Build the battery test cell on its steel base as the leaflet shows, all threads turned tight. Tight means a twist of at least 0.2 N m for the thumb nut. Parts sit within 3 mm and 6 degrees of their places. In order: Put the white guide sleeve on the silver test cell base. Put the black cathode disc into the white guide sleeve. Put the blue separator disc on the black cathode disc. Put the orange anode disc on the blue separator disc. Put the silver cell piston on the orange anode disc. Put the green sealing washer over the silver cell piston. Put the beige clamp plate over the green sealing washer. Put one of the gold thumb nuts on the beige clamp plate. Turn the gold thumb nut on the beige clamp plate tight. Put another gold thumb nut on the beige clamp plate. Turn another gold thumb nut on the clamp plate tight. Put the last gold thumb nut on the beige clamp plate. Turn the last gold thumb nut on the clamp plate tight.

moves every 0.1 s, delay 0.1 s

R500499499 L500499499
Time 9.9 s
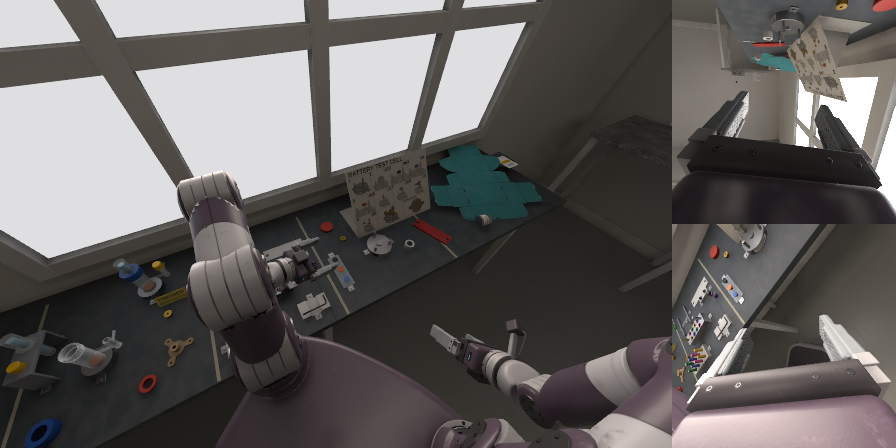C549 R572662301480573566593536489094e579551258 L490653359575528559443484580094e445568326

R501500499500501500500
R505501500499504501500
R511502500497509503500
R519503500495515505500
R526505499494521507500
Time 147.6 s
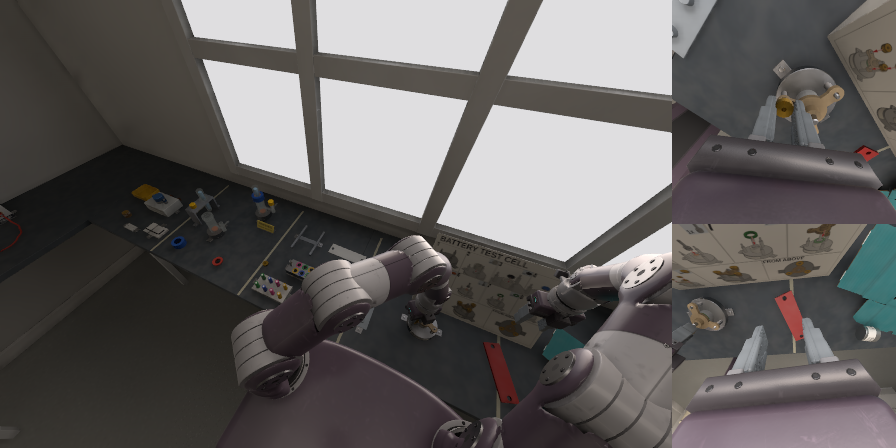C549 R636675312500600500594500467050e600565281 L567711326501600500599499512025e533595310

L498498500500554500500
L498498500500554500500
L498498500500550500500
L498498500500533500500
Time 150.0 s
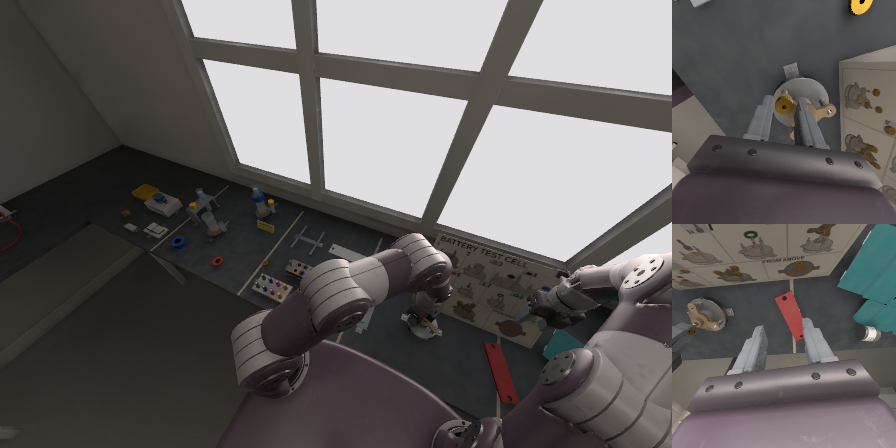C549 R636675312500600500594500467050e601565281 L567709326500600500573500568033e533593310

L499499499501450500500
L499499499500450500500
L499499500500450500500
L498499500500450500500
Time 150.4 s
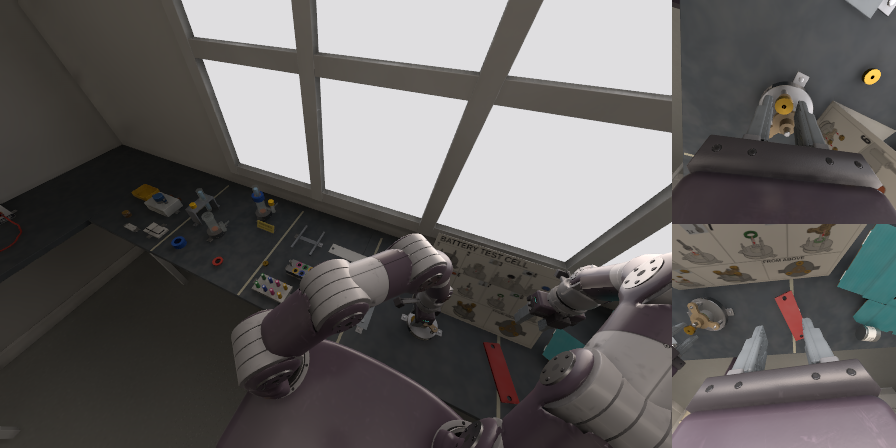C549 R636675312500600500594500467050e601565281 L567709326500600500509500600033e533593310

L498499500500449500500
L499502499500456500500
L499506499500468500500
L499507499500482499500
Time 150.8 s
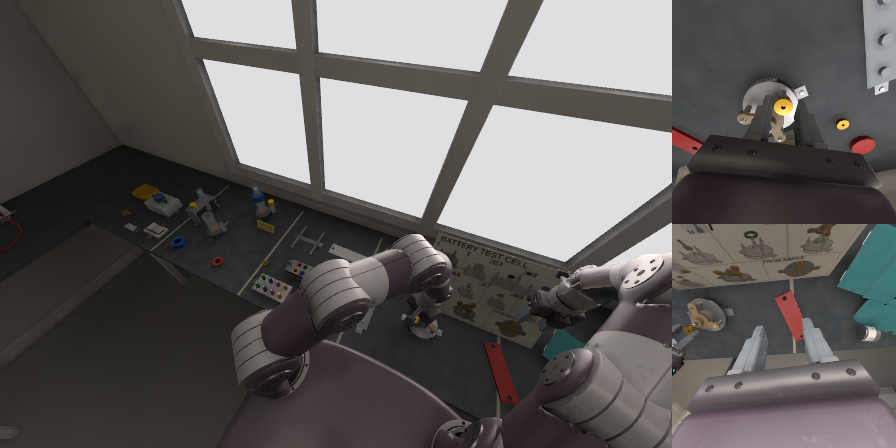C549 R636675312500600500594500467050e601565281 L567710326500600500445500584033e533593310

hold
L498500500500499500500
hold
L499499499500500500484
L499499499
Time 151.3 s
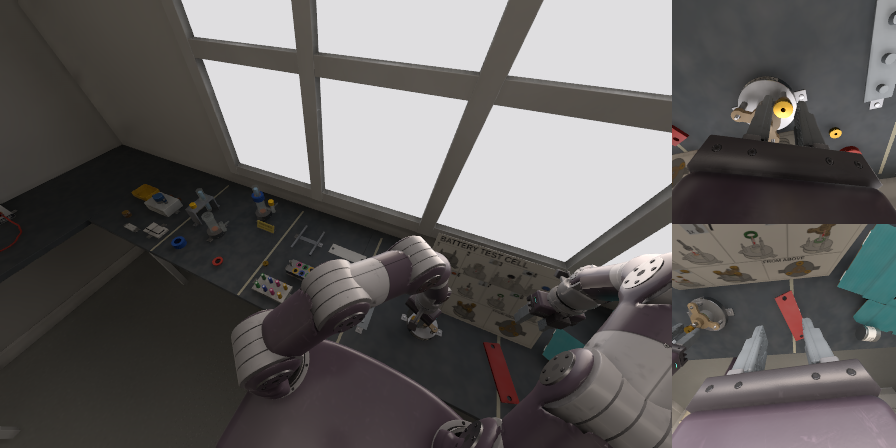C549 R636675312500600500594500467050e601565281 L567711326500600500437500577033e533595311

hold
hold
L498499500500512500490
L498499500500533500500
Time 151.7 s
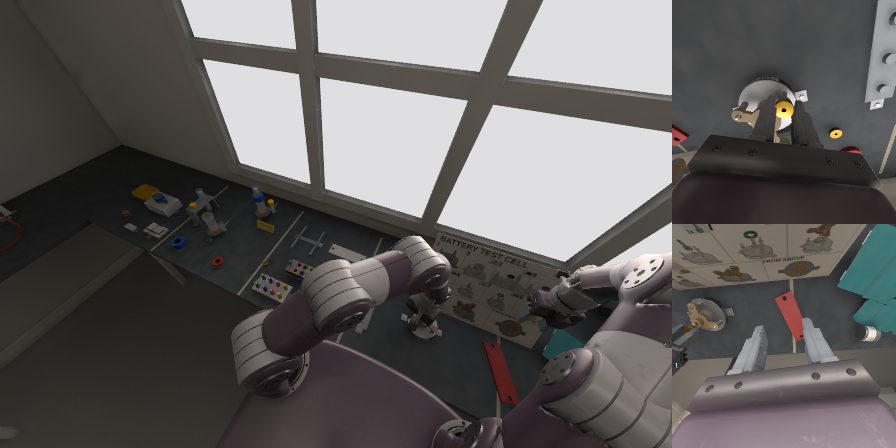C549 R636675312500600500594500467050e601565281 L567711326501600500438501578025e533595311

L498499500500549500500
L498499500500554500500
L498499500500555500500
L498499500500555500500
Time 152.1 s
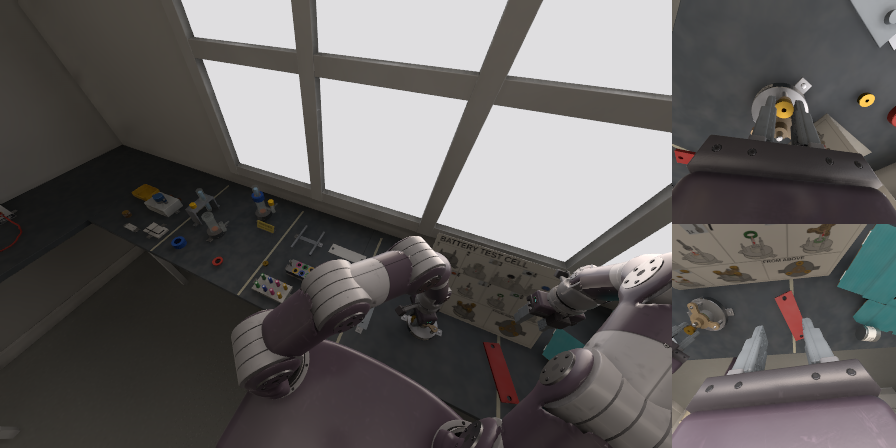C549 R636675312500600500594500467050e601565281 L567711326500600500501500600025e533595311

L498499500500555500500
L498499500500555500500
L498499499500555500500
L498499499500556500500
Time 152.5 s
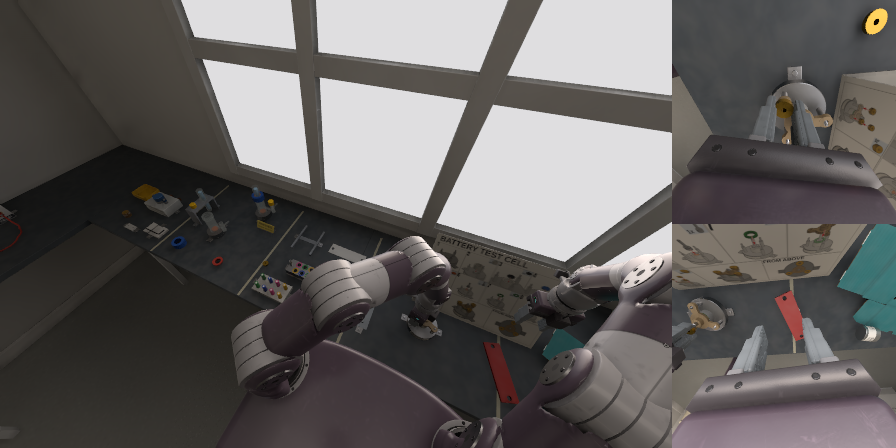C549 R636675312500600500594500467050e601565281 L567711326501600500572499569025e533595311

L498499499499555500500
Re501501499 L498499499499555500500e503499502
L498499499500556500500
L498499499500556500500
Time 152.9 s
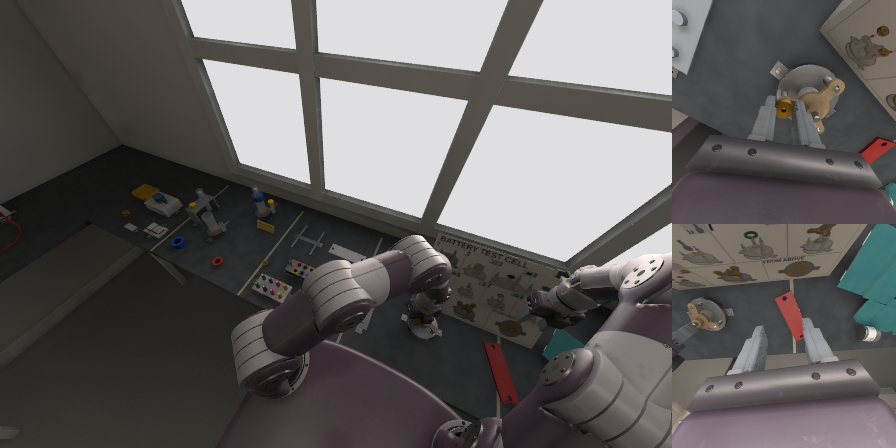C549 R636675312500600500594500467050e601565281 L567711326501600500600499497026e534595311

L498499499500543500500
L498499500500522500500
hold
hold
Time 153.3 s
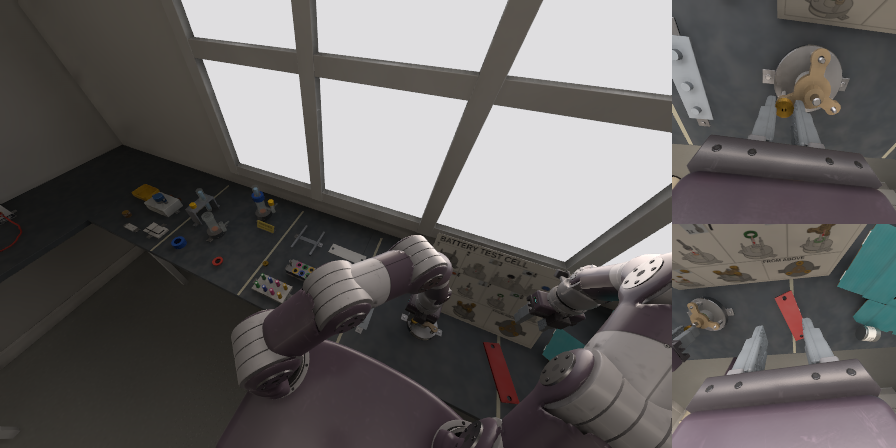C549 R636675312500600500594500467050e600565281 L567711326500600500587500450025e534595311

hold
hold
L498499500500522500500
L498499500500540500500
L498499500500532500500
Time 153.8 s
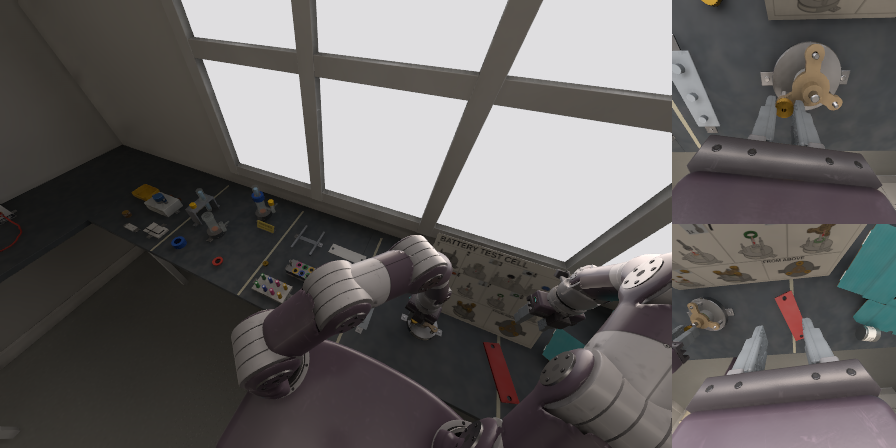C549 R636675312500600500594500467050e600565281 L567711326500600500575500433025e534595311

hold
hold
hold
hold
L498499500500501500510
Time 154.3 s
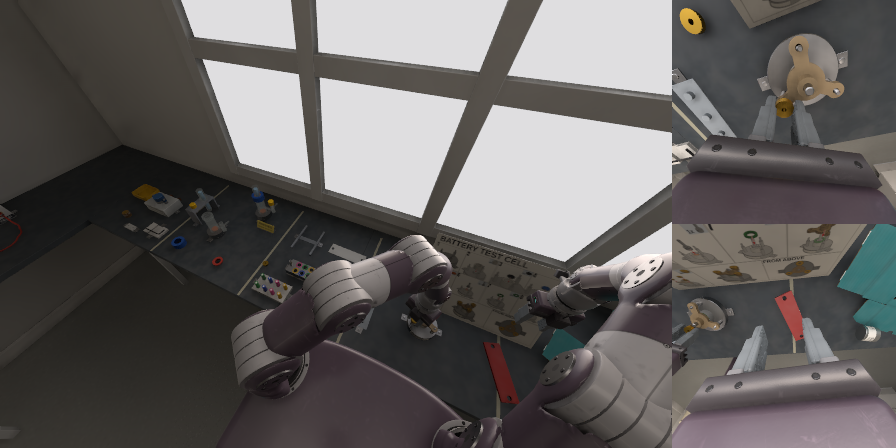C549 R636675312500600500594500467050e600565281 L567711326500600500561500421025e534595311

L498499500500501500505
hold
hold
hold
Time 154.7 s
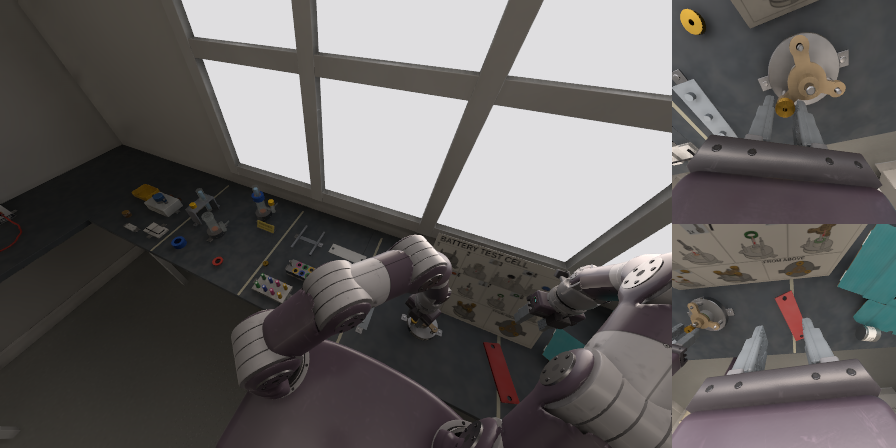C549 R636675312500600500594500467050e601565281 L567711326500600500560500420030e534595311

hold
R492499504500496500500 L499492499
R484500510500492500500 L498482500500499499500
R474501516500487500500 L496472501500494500500
R467501521500483500500 L491467503500488500521
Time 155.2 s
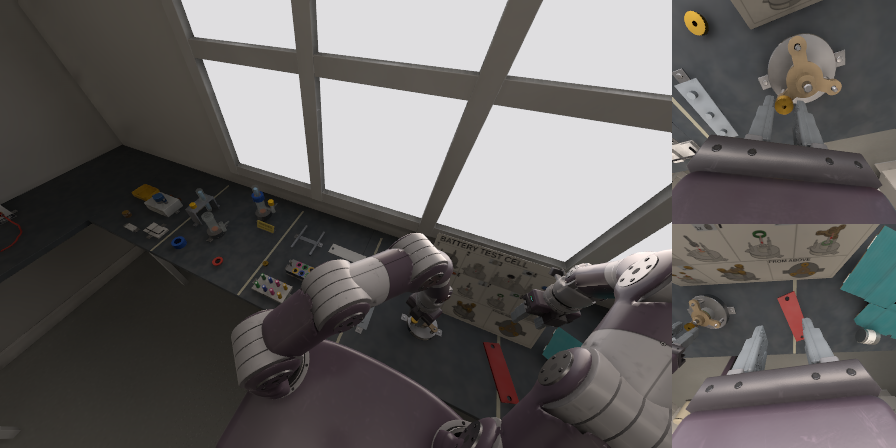C549 R634675314500600500596500472050e599565282 L567708326501600500561500420030e533592311

R464501523500481500500 L482468507500484500500
R463502524501480500500 L472473512500482500500
R463502524501480500500 L461480516500482501500
R463502524500480500500 L454487519500483501500
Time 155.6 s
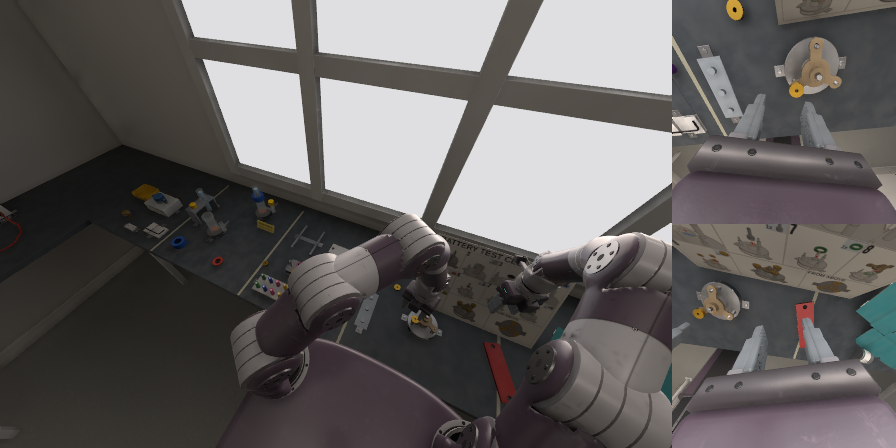C549 R620676324500600500600500498050e592565288 L561695330501600500576499435051e527579312

R463502524500480501500 L450493521500484501500
R464502525500481501500 L449497522500485501500
R464502525501481501500 L449499522500484501500
R464502524501481500500 L449499521500484501500
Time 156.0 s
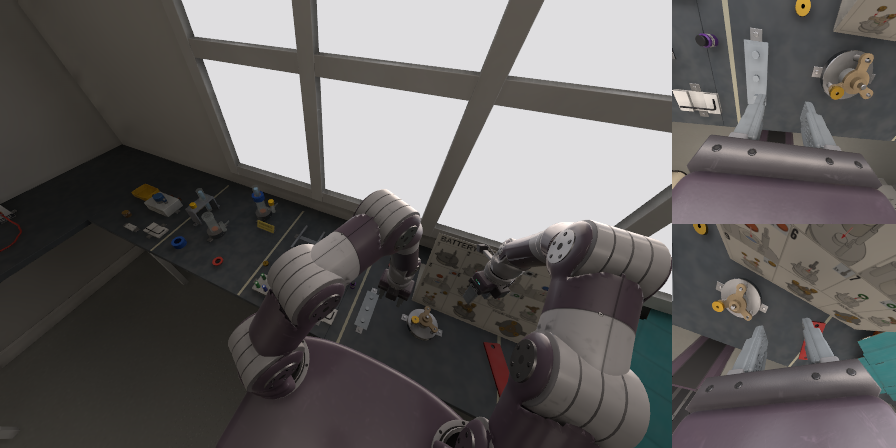C549 R605677334500600499596500527050e583566295 L542692338501600500589499454051e517572319

R463502523501480500500 L449499521500484501500
R464501524500480501500 L449500521501484501500
R464501524500480501500 L449500522501483501500
R465503524501481500500 L449500522500483501500
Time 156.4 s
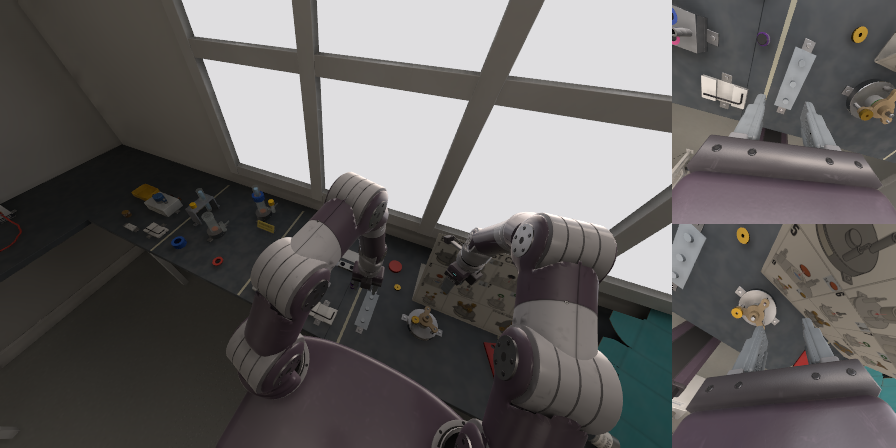C549 R590678344500600499584500554050e575568301 L521692347500600500597500477051e505570327

R466504523501481500500 L449499522500484501500
R468507522500480501500 L449499522501484500500
R471510519500480501500 L450499522501483501500
R475513517501481501500 L450500521500483501500
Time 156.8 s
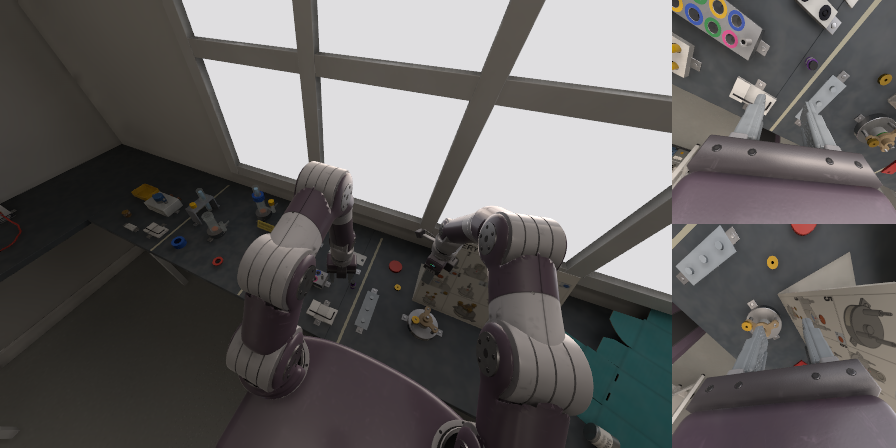C549 R575681354501600499566500576050e566573306 L500692357501600500600499501051e490569334

R479517515501481501500 L450500522500484501500
R482521512500480500500 L450499522500484501500
R485525510500480500500 L450499521500484501500
R488528508501480501500 L450499521501484501500
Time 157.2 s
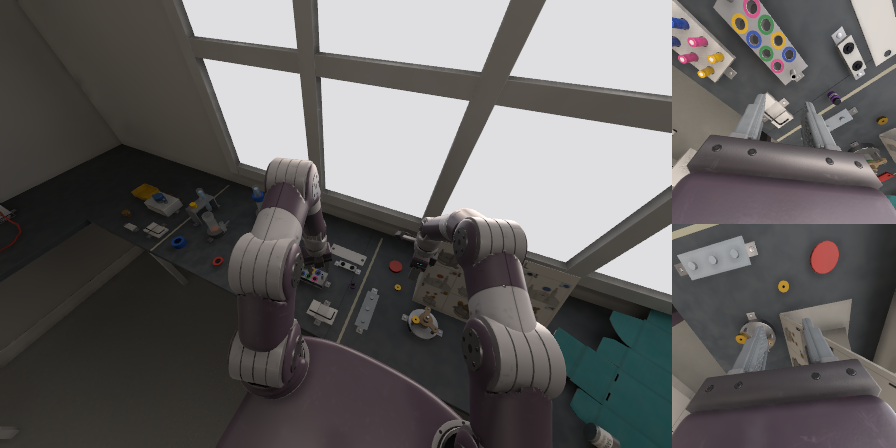C549 R566688361501600499541500591050e561581311 L479692366501600499597499525051e476570340

R491532505501481501500 L450499522501484501500
R495535502501481500500 L450500521500485501500
R498538501501482500500 L450501521500486501500
R500538500500484501500 L451503521500486502500
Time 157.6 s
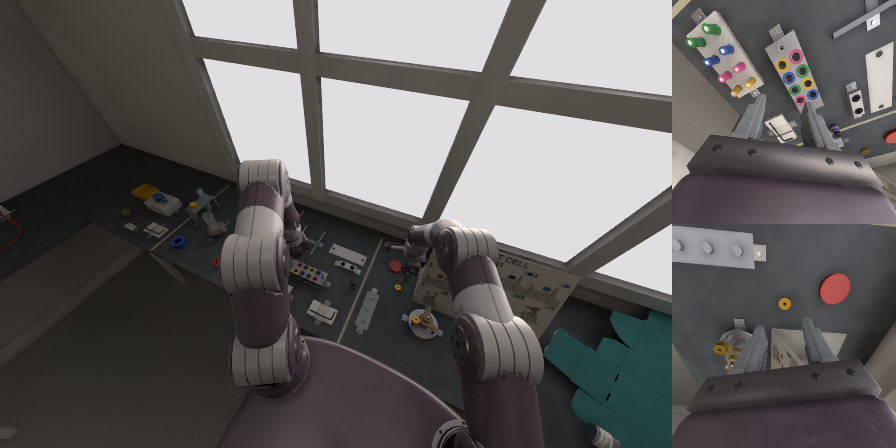C549 R562702364501600500514500599050e559593316 L459692375501600500589499546051e461573343

R501532499500490501500 L455506520501485502500
R501524498 L461510517501484501500
R501517498 L473512511500485501500
R501512498 L485512505500487501500
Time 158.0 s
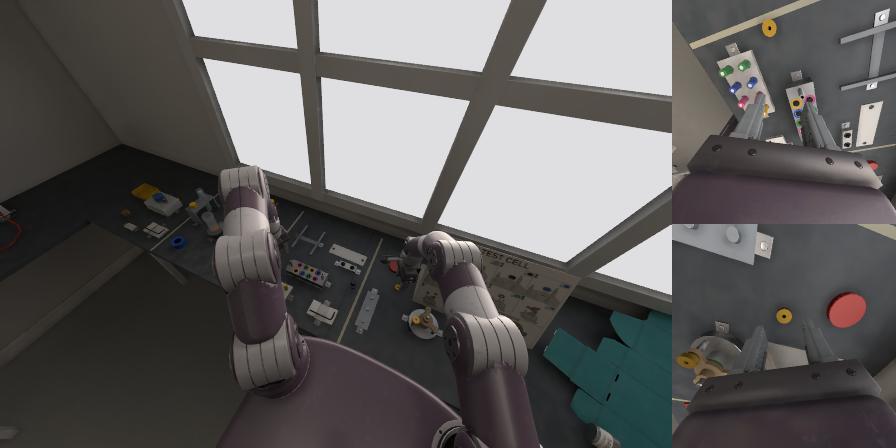C549 R561715364500600499498501600050e559606317 L440694383500600500577500564051e450580345

R501506499 L494507501
hold
hold
hold
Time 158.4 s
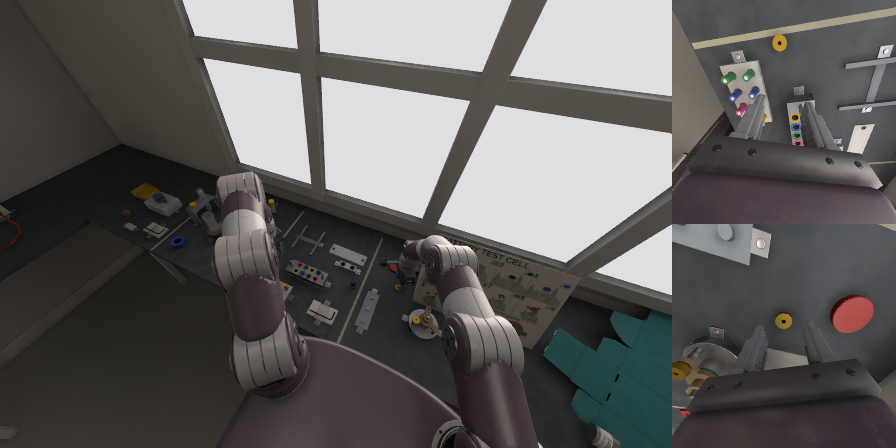C549 R562719364500600500498500600050e559609318 L436698385500600499569501573051e448584347

hold
L500499499500499500500
hold
R501499498
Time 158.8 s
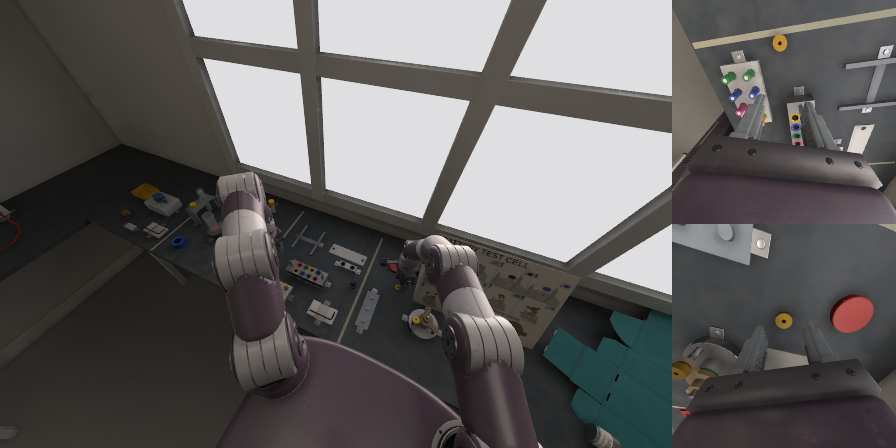C549 R562719364500600500498500600050e559609318 L436698385500600499568501573051e448584347

R502499497
hold
hold
hold
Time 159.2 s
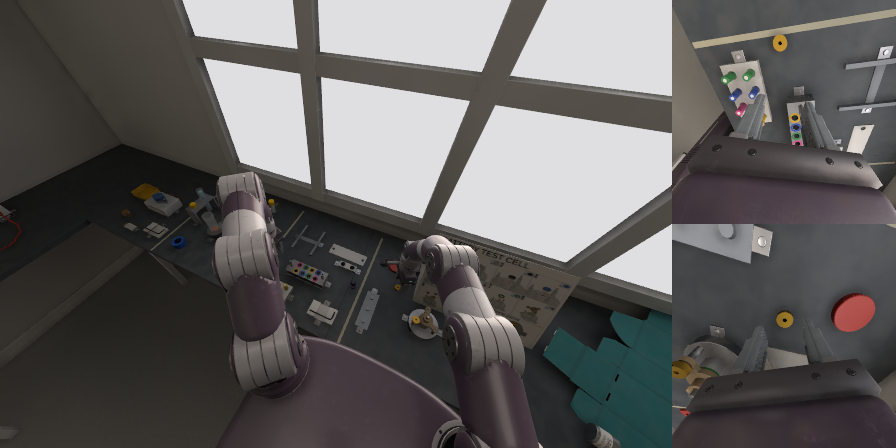C549 R562719364500600500498500600050e560608318 L436698385500600499568501573051e448584347

R500504500501500499488
R499509500
R499513499
R499515499
